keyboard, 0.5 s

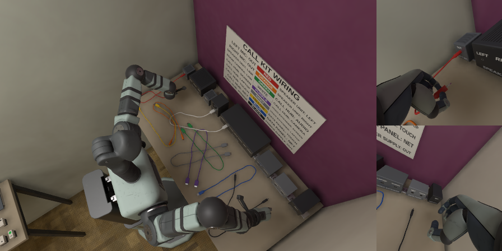R 216 1204 121, -1 98 22, 100 -1 6, 11, tips 14 23 90, 15 56 91, 6 37 62, -8 34 55. L -206 1359 872, 26 95 15, 50 0 -86, 1, tips 16 -28 90, 16 -47 91, 6 -38 52, -9 -37 47. Base. Camera 1411, -8 91 42, 100 9 0

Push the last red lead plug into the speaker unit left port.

R> x1 L> d15 f17 w13 q3 x1 thumb -2 9 5 index -2 -8 6
